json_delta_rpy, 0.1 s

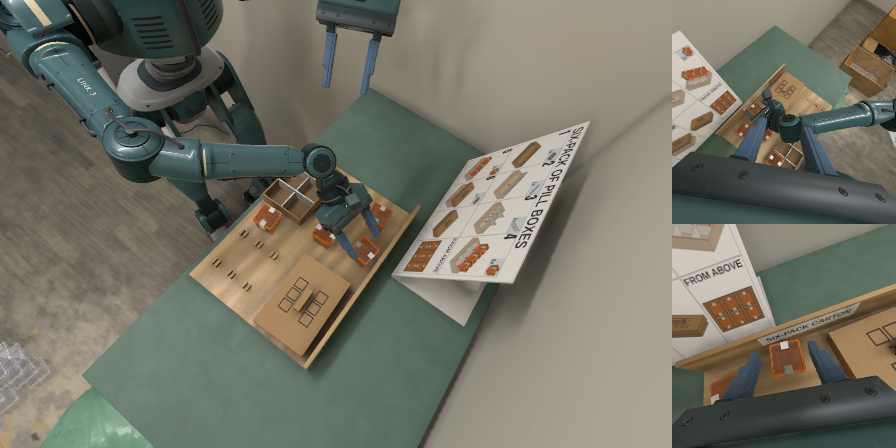R 687 5 78, 72 1 -69, 2 -100 0, 65. L 539 54 376, 37 -52 -77, -81 -58 0, 48. Camera 807 -271 739, -26 35 -90, 70 71 8

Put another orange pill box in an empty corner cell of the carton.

{"right": {"position": {"x": 1.7, "y": 0.5, "z": -5.8}}}
